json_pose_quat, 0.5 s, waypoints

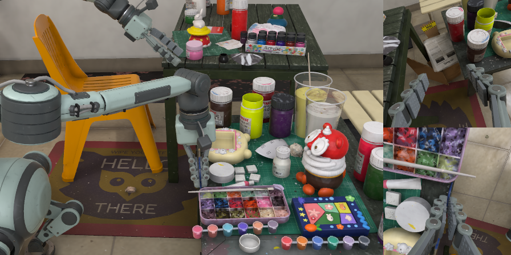R 681 -67 20, 7 0 -100, -100 1 -7, 3. L 621 329 176, 75 -7 -66, -9 -100 0, 69. Camera 658 -894 631, 0 87 -50, 100 -1 -1
{"right": {"position": [0.681, -0.067, 0.020], "rotation": [0.024, -0.704, 0.709, -0.024], "gripper": 0.003}, "left": {"position": [0.621, 0.329, 0.176], "rotation": [0.018, 0.909, -0.041, 0.415], "gripper": 0.069}}

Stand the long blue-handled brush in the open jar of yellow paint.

{"right": {"position": [0.716, -0.022, 0.170], "rotation": [0.034, -0.810, 0.545, -0.214], "gripper": 0.000}, "left": {"position": [0.621, 0.329, 0.177]}}
